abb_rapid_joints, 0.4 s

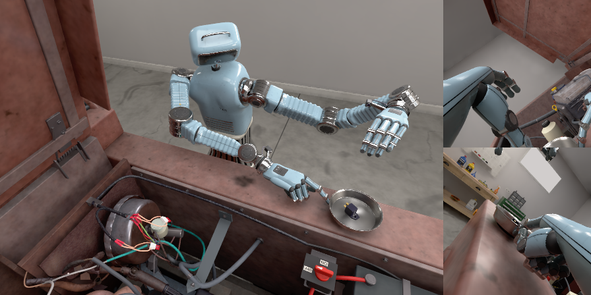R joints 109 -4 -82 64 -136 17 -128, 442 478 892, 9 36 -93, 21 90 37, 0, tips 34 119 86, 31 165 128, 6 63 69, -9 58 63, -22 58 57. L joints -5 66 87 75 111 -88 -43, 347 618 1086, 58 -16 -80, -77 20 -60, 108, tips 16 -22 127, 25 -156 128, 7 -155 127, -12 -156 123, -28 -156 103. Torso joints 242. Camera 1009 497 1633, -64 -36 -68, -42 90 -8
T_ROB_R: MoveAbsJ [108.7,-4.2,-82.0,64.5,-136.2,17.1,-127.9], vmax, fine, tool0;
T_ROB_R: g_MoveTo 0.0;
T_ROB_R: Set_thumb [34.1,119.1,85.8];
T_ROB_R: Set_index [31.5,165.4,127.6];
T_ROB_R: Set_middle [5.9,62.6,69.0];
T_ROB_R: Set_ring [-9.1,57.5,62.8];
T_ROB_R: Set_little [-21.5,57.8,56.6];
T_ROB_L: MoveAbsJ [-4.7,65.6,87.0,75.1,111.2,-87.9,-42.9], vmax, fine, tool0;
T_ROB_L: g_MoveTo 108.0;
T_ROB_L: Set_thumb [16.0,-22.4,126.7];
T_ROB_L: Set_index [25.2,-155.6,127.6];
T_ROB_L: Set_middle [6.7,-154.7,127.3];
T_ROB_L: Set_ring [-11.6,-155.9,122.7];
T_ROB_L: Set_little [-28.0,-156.3,102.6];
Set_torso [242.3];

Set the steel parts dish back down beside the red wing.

T_ROB_R: MoveAbsJ [110.1,-6.4,-83.0,60.8,-134.2,15.5,-128.5], vmax, fine, tool0;
T_ROB_R: Set_thumb [34.1,119.2,85.7];
T_ROB_R: Set_index [32.6,169.7,125.5];
T_ROB_R: Set_middle [5.9,62.0,69.5];
T_ROB_R: Set_ring [-9.3,57.7,62.7];
T_ROB_R: Set_little [-20.5,58.0,57.1];
T_ROB_L: MoveAbsJ [-4.7,65.6,87.0,75.0,111.3,-87.9,-42.9], vmax, fine, tool0;
T_ROB_L: g_MoveTo 107.4;
T_ROB_L: Set_thumb [16.0,-22.3,126.6];
T_ROB_L: Set_index [25.1,-155.5,127.6];
T_ROB_L: Set_middle [6.6,-155.0,127.2];
T_ROB_L: Set_ring [-11.5,-156.2,122.6];
T_ROB_L: Set_little [-27.9,-156.3,102.7];
